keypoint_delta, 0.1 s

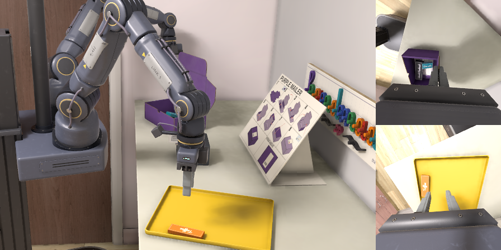R 25 557 1037, 0 100 1, 16 -1 99, 37. L -53 480 1975, 13 97 -22, 83 1 55, 2. Base. Camera 1518, 1 35 94, 100 -4 0

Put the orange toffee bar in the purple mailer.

R499520457496500501502500500 L501500499503500503495500499 B500500500
